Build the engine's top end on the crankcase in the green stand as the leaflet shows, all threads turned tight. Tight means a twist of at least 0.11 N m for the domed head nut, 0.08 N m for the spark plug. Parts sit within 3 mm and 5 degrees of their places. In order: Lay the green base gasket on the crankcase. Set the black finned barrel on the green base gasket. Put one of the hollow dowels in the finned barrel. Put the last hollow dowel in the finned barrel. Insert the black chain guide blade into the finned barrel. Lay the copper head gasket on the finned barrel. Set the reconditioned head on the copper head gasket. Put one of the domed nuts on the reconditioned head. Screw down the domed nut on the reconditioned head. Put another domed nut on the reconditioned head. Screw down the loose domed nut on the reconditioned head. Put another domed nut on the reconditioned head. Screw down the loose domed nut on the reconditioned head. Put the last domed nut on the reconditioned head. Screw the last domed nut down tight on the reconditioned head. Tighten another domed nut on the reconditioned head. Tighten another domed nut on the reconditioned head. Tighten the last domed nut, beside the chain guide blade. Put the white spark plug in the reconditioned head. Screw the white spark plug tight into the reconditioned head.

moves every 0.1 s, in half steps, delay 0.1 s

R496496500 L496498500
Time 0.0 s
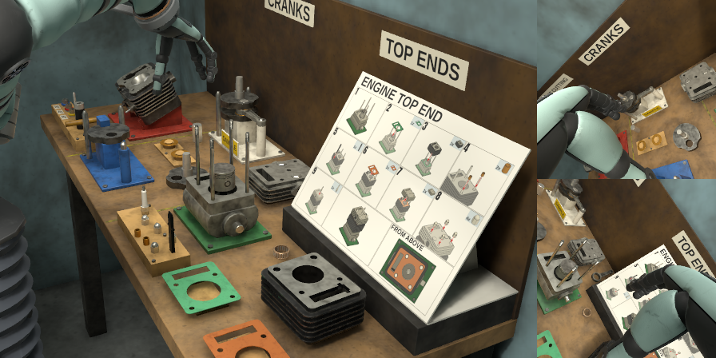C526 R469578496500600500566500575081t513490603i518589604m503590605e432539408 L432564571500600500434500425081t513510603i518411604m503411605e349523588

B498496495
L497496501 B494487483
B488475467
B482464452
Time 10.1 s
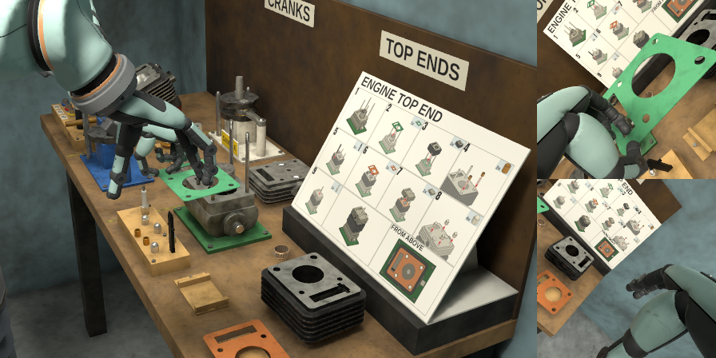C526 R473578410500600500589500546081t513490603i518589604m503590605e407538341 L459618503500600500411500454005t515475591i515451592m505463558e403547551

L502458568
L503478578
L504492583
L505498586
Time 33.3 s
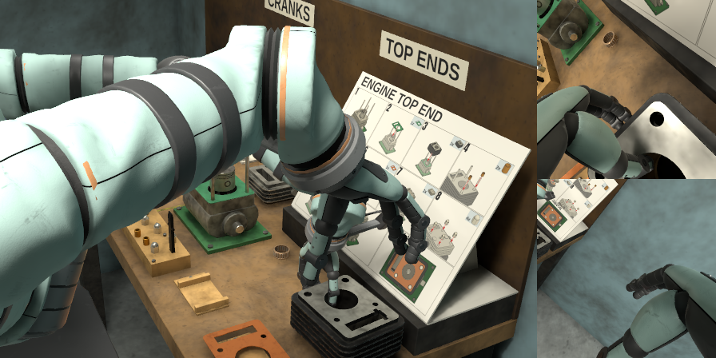C526 R522578373500600500589500546081t513490603i518589604m503590605e456539303 L525657471516596476551471419034t513486605i520439606m505440606e468576487

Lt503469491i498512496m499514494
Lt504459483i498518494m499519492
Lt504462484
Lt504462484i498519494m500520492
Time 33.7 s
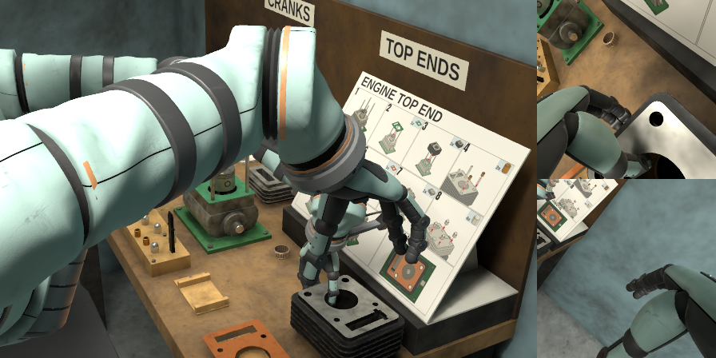C526 R522578373500600500589500546081t513490603i518589604m503590605e456539303 L526657471516596476551471419030t513483604i520441605m505441605e469577487

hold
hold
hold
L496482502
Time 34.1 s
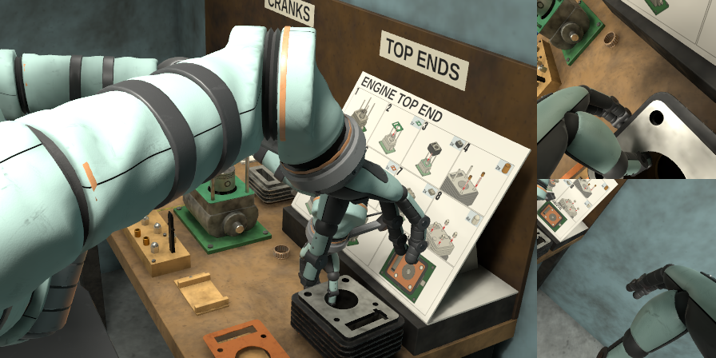C526 R522578373500600500589500546081t513490603i518589604m503590605e456539303 L525657470515596477551472419029t513483604i520441605m507441605e469577486

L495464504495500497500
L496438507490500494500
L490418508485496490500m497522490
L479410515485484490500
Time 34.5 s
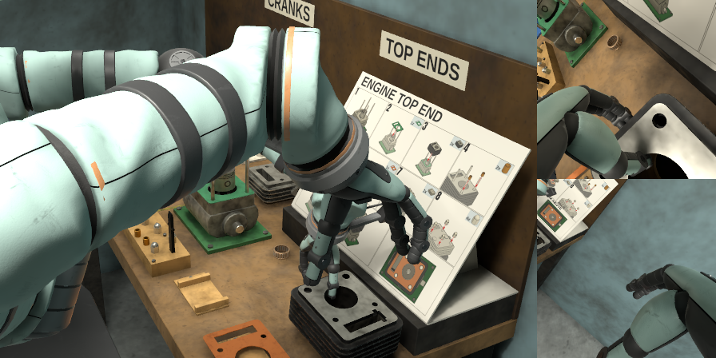C526 R522578373500600500589500546081t513490603i518589604m503590605e455539303 L525652471516596475551470419033t513483604i520438606m508436607e468572489

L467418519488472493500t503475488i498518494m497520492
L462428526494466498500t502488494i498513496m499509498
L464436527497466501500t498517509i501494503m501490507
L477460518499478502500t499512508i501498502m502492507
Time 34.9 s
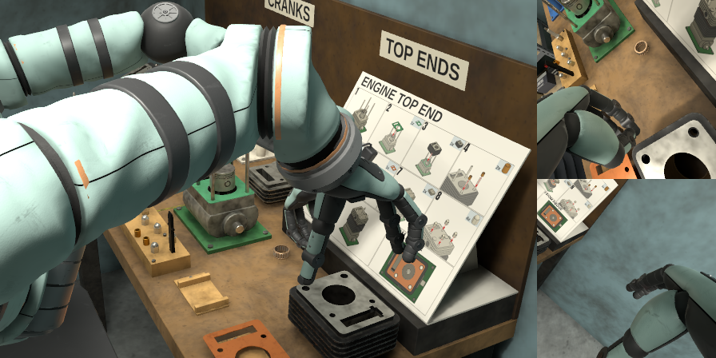C526 R521577373500600500589500546081t513490603i518589604m503590605e455539303 L520634475526593472562462432000t514456597i519453603m504462598e462559502

L489486507499492502500t499509507i502500502m502495506
L494496501499498502500t499500502i501503501m501501502
Lt500496500i500505500m500504500
Lt500499500m500499500
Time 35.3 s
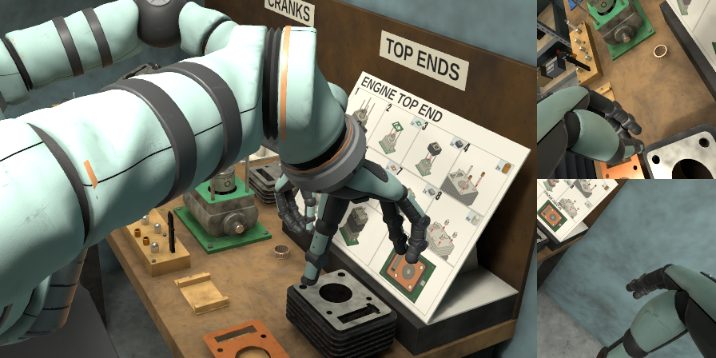C526 R522578373500600500589500546081t513490603i518589604m503590605e456539303 L517629477528593474569462439001t513467605i520451606m506455605e460555505

L500502500500504500500t500505500i500499500m500496500
L503508499500508500500t500502500i500501500m500499500
L506510499501510498500t500506500i500495500m500495500
L506512499501510498500t500502500i500498500m500499500
